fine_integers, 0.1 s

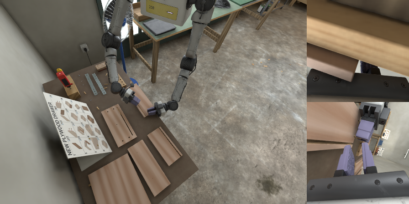R 518 48 851, -4 91 -42, -28 40 87, 19. L 534 154 824, 70 -71 0, 71 70 0, 15. Base. Camera 961 342 1700, -50 -19 -85, -43 90 5
51805,4792,85121,-3873,25230,16164,1861,53368,15394,82355,6179,14812,-6251,1542,0,0,0

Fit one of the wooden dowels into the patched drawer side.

51773,4800,85095,-3871,25230,16168,1861,53368,15394,83056,6185,14817,-6246,1542,-3,5,1
